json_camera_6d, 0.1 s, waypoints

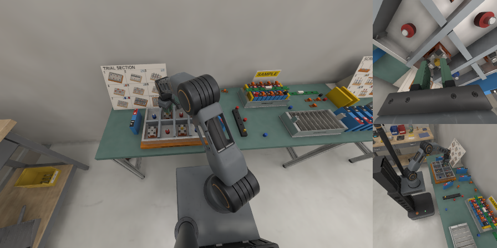R -115 -93 793, 1 57 82, -48 73 -50, 24. Base. Head -5 56. Camera 718, 0 -56 -83
{"arm": {"position": [-0.115, -0.093, 0.793], "rotation": [0.879, 0.388, -0.279, -0.478, 0.725, -0.496], "gripper": 0.024}, "base": [0.000, 0.000, 0.000], "head": [-0.088, 0.972]}

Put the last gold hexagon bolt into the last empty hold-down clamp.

{"arm": {"position": [-0.090, -0.096, 0.779], "rotation": [0.927, 0.301, -0.223, -0.375, 0.764, -0.525], "gripper": 0.030}, "base": [0.000, 0.000, 0.000], "head": [-0.089, 0.970]}
